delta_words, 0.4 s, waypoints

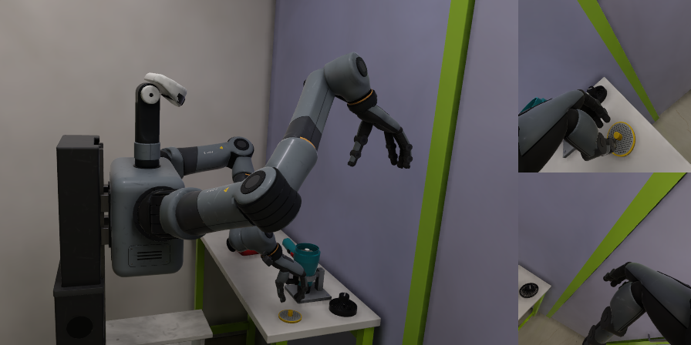R 280 193 1052, 0 100 0, 95 0 31, 96, tips 17 -13 122, 29 106 123, 6 107 125, -18 107 121. L 131 650 1255, 1 100 1, -96 1 -27, 29, tips 17 -24 124, 26 -69 125, 6 -70 125, -13 -40 67. Base. Camera 717, 1 22 98, 100 -6 0

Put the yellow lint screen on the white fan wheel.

R right 0t500500500 L right 1 down 20 near 1 close 7t500496499i500502499m500503499r500500500 B500500500
